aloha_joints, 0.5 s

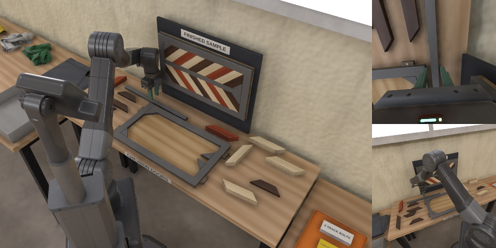R joints 22 53 66 0 60 -62, 599 -283 53, 1 0 -100, 64 -76 0, 32. Torso joints 478. Base. Camera -690 -170 1124, 70 -15 -70, -21 -98 -1
[0.379, 0.923, 1.157, 0.008, 1.053, -1.083, 0.29, 0.478, 0.000, 0.000, 0.000]

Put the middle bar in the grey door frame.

[0.380, 0.946, 1.145, 0.005, 1.051, -1.081, 0.29, 0.478, 0.000, 0.000, 0.000]
